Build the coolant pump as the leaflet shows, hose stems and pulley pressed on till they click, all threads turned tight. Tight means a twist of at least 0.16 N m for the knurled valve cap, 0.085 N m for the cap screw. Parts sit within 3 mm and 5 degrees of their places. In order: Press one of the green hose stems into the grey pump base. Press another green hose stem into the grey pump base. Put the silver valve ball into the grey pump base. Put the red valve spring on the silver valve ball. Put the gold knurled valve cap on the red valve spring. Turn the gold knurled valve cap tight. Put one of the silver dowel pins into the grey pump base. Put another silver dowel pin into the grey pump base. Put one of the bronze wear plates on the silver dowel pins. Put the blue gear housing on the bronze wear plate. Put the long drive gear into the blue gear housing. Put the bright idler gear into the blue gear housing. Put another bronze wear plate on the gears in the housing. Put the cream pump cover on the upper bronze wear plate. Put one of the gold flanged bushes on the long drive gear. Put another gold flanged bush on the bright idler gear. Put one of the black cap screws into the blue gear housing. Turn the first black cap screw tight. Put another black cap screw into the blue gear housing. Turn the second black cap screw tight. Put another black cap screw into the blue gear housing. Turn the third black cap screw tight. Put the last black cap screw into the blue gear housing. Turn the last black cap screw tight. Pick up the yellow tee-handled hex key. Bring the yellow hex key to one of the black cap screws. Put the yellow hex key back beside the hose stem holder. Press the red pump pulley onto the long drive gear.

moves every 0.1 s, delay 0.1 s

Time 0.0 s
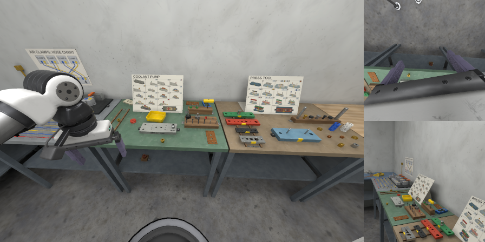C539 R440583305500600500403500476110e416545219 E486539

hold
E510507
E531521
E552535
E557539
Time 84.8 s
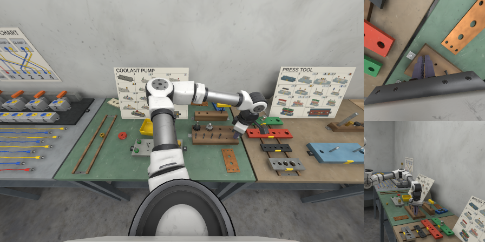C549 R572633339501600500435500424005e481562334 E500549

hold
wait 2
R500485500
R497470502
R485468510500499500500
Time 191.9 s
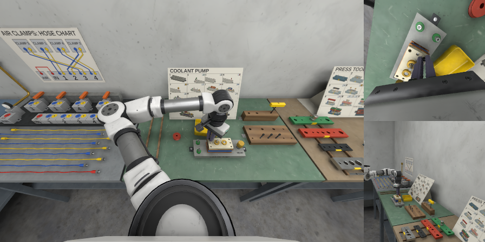C549 R535625330500600499438501579008e445574319 E500549

R500500501500524500500
R500501500500511500500
R500500500500504500500
hold
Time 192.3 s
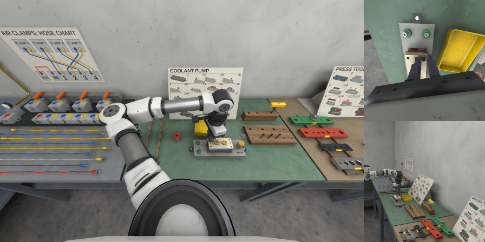C549 R535625330500600499476501597019e445576319 E500549

R500500500
hold
hold
R500495500
R502489501500497500505
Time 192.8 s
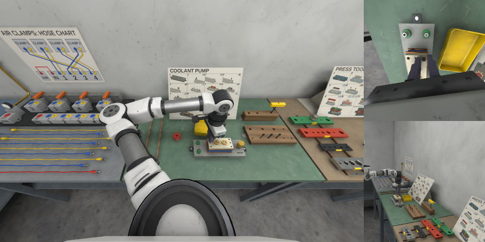C549 R535625330500600499476501597019e445576319 E500549

R510486510500483500500
R521486518500467500500
R534489518500456500500
R543492514500451500500
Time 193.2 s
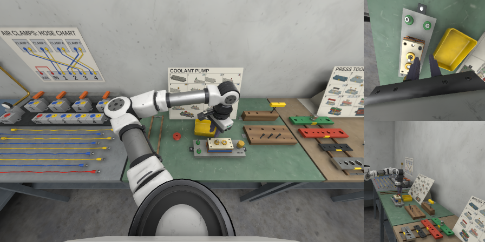C549 R542619335500600499446501584024e450572322 E500549

R548495509500449500500
R549498506500448500500
R549500504501448500500
R548501502501448500500e546494513
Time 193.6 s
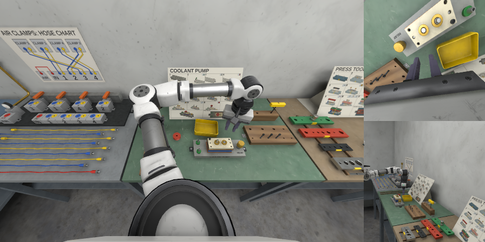C549 R565617339500600499401500514024e474564333 E500549

R549501501500448499500
R549503501500448499500
R549504500500448500500
R548505500500449500500
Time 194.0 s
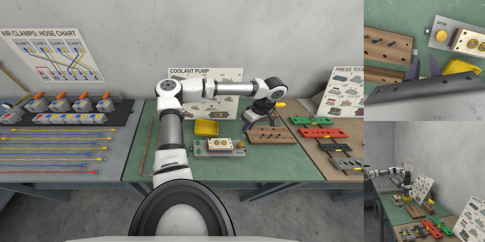C549 R586619339500600499420500440024e495563336 E500549

R546507499501449500500
R542509499501449499500
R532511499501454499500
R521511499500463499500
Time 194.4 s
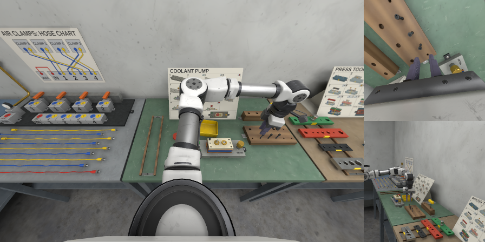C549 R603622339501600500473500404024e509562336 E500549

R510507500500479500500
R503503500500493500500
R500500500
hold
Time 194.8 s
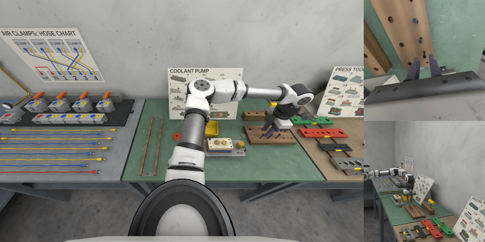C549 R607624339501600500499500400024e515563335 E500549

hold
R500504500
R499508500
R499510500
R500509500500500500476
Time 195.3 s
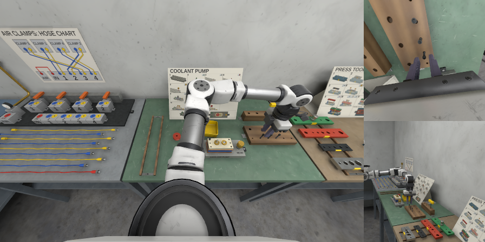C549 R606626339501600500499500400024e515563335 E500549

R500506499
hold
hold
hold
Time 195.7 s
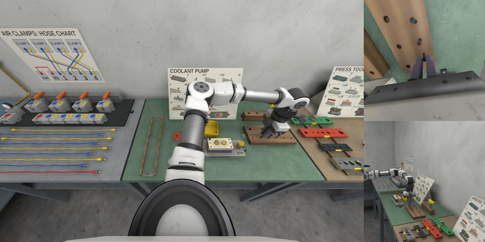C549 R606628339501600500499500400009e515565336 E500549

hold
R500498500
R500484500
R498469500500497500500
R487465497500483500500
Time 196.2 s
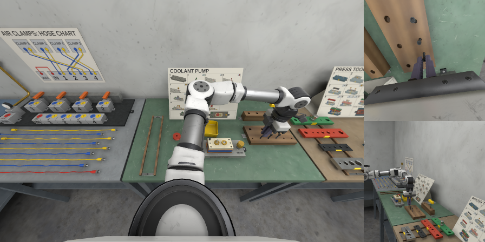C549 R606626338501600500499500400009e515563335 E500549

R475470493500467500500
R464474490500457500500
R456477489499452500500
R452480488499450500500
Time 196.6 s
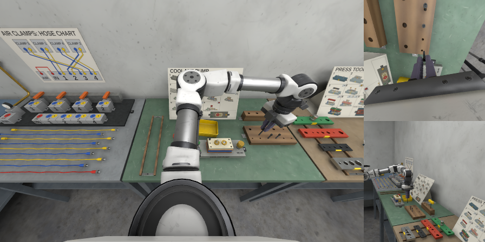C549 R594611335501600501548500412009e500551334 E500549

R451482487499450501500e453479490
R451484486499450501500e453492491
R450486487499449501500e451496489
R449489487499449501500e452502488
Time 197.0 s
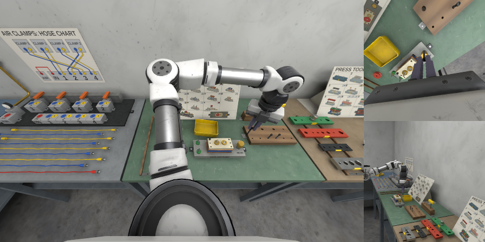C549 R573604330501600500595499469009e479546329 E500549

R448491487500450501500e450499483
R448495486500450500500e449492475
R449499486499449500500e450501475
R452508488499449500500e454505474
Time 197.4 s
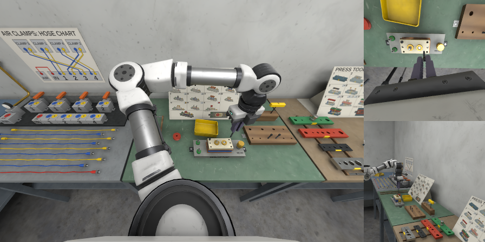C549 R553601325500600501594499534009e462544323 E500549

R458516490499451501500e461500473
R473521493499456501500e476496480
R487520496500464500500
R496513499500479500500
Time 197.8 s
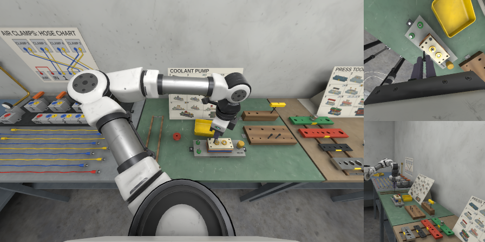C549 R536606321500600500549500587009e446545312 E500549

R499505500
R500500500500499500500
hold
R500501500
R500505501
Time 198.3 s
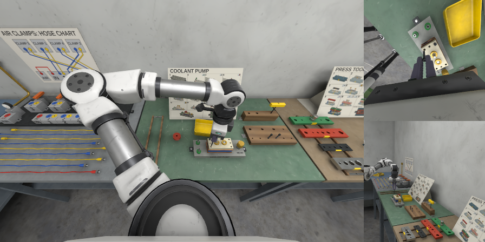C549 R535610320500600500531500595009e445544311 E500549

R500510501
R500512500
R500513500
R500516500
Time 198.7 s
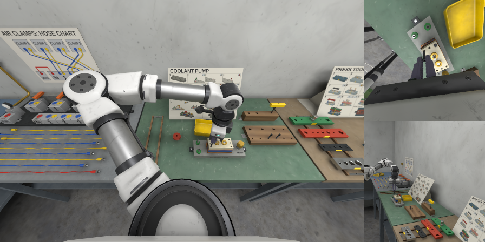C549 R535614320500600500531500595009e445545312 E500549

R500519500
R500519500
R500518500
R500514500
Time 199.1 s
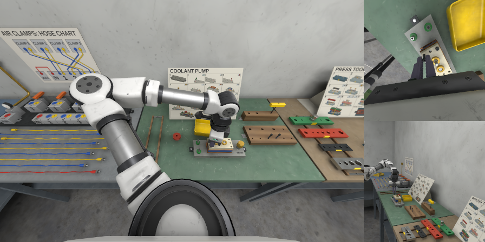C549 R535622320500600499531500595009e446548314 E500549

R500509500
R500504500
R500502500500500499500
hold
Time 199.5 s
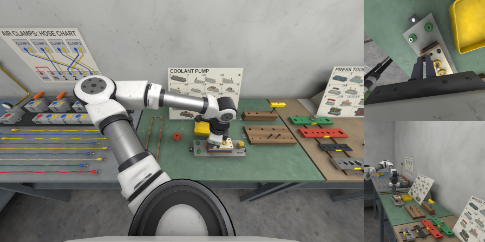C549 R535625320500600500531500595009e446549314 E500549

hold
R500502500500525500500e500511503
R501502500500549500500
R501502500500559500500
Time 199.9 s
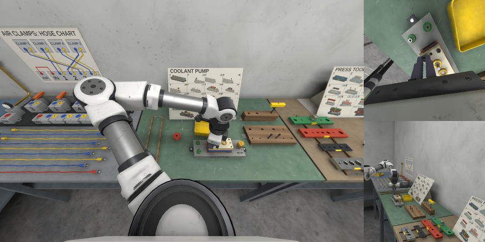C549 R535625320500600500554500584009e445553315 E500549

R501502500500560500500
R500502500500560500500
R500502500500561499500e498517502
R500502500500561499500
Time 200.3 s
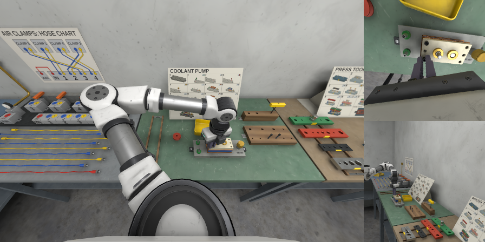C549 R535625320500600500597500523009e445556315 E500549

R500502500500560500500
R500502500500560500500
R500502500500561500500e499515502
R500502500500561500500
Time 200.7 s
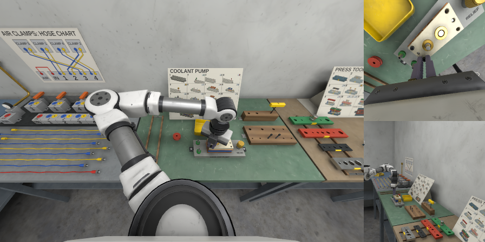C549 R535625320500600500572500430009e444563317 E500549

R500502500500560500500
R500502500500560500500
R499502500500561500500
R499502500500561500500e500513501
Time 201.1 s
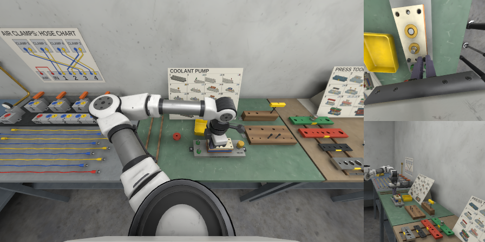C549 R535625320501600500491500400009e444567317 E500549

R499502500500560500500
R499502500500560500500
R499502500500560500500
R499502501500560501500e502512502
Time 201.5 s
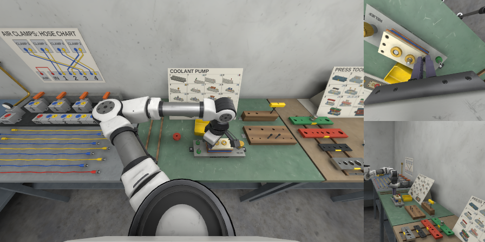C549 R535625320501600500417501445009e444572317 E500549

R499502501500561501500
R500502501500561500500
R500502501500560500500
R500502501500560500500
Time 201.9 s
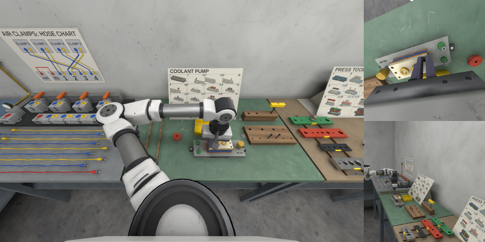C549 R535625320501600500405501530009e444575318 E500549

R500502501500557500510
R500502501500542500500
R500502501500525500500
R500501501500512500500
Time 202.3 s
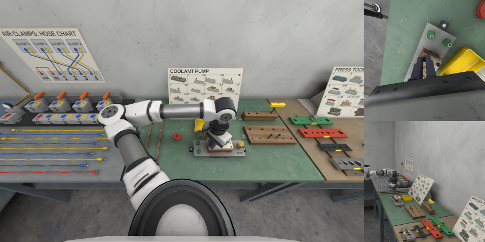C549 R535626320500600500447501585019e444577318 E500549

hold
hold
hold
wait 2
R500500499500477500500e500502500
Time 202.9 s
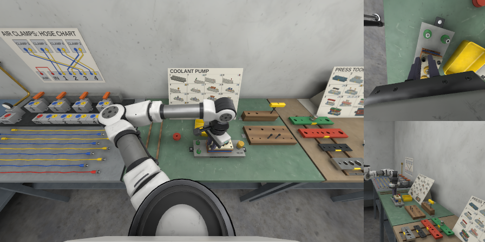C549 R535626321500600500453501588019e444577318 E500549

R500500499500454500500
R500499500500445500500
R500499500500444500500
R500500500500444500500
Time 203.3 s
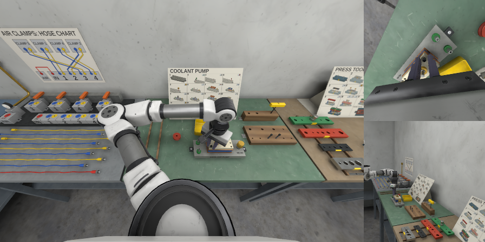C549 R535625320500600500409501542019e444575318 E500549

R500500500500444500500
R500500500500444500500
R499500500500445500500e500496499
R500500500500445500500
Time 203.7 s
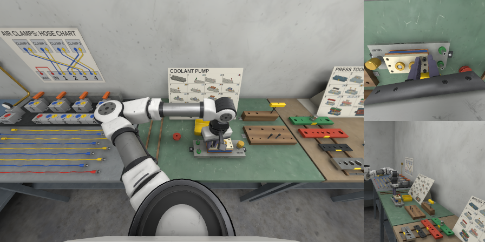C549 R535625320500600500404500470019e444572317 E500549

R500500500500444500500
R500500500500444500500
R500500500500444500500
R500500500500444500500
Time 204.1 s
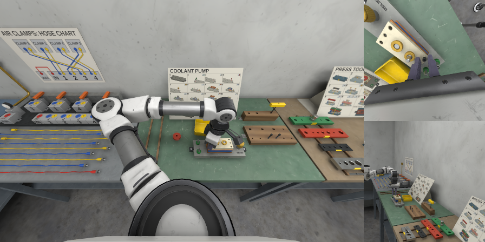C549 R535625320500600500457500410019e444569317 E500549

R500500500500444500500
R500500500500444500500e499494499
R500500500500444500500
R500500500500445500500
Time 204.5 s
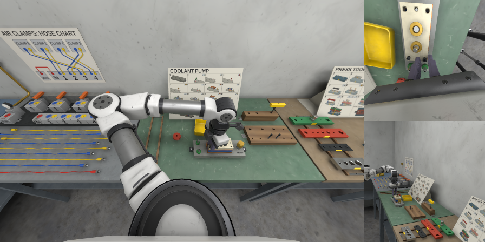C549 R535625320500600500548500412019e444564317 E500549

R500500500500445500500
R501500500500444500500
R500500500500444500500
R500500500500444500500
